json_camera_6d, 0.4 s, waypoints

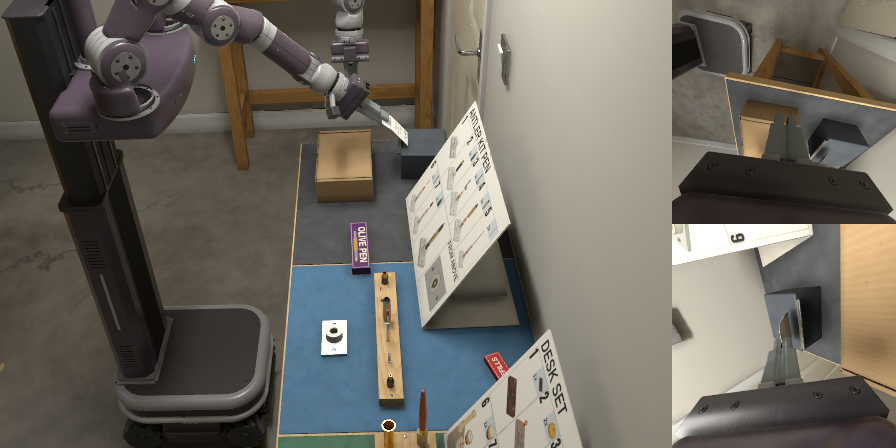R 113 -258 1892, 82 47 34, -58 61 54, 0. L 40 -349 2013, 5 92 40, 100 -4 -4, 4. Base. Camera 1153, -6 -77 -63
{"right": {"position": [0.113, -0.258, 1.892], "rotation": [-0.041, 0.639, -0.768, -0.577, 0.612, 0.541], "gripper": 0.000}, "left": {"position": [0.040, -0.349, 2.013], "rotation": [0.021, -0.397, 0.917, 0.999, -0.037, -0.039], "gripper": 0.004}, "base": [0.000, 0.000, 0.000]}

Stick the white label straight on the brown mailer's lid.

{"right": {"position": [-0.002, -0.227, 1.880], "rotation": [-0.013, 0.640, -0.769, -0.539, 0.643, 0.544], "gripper": 0.000}, "left": {"position": [0.041, -0.349, 2.013], "rotation": [0.021, -0.399, 0.917, 0.999, -0.038, -0.039], "gripper": 0.007}, "base": [0.000, 0.000, 0.000]}
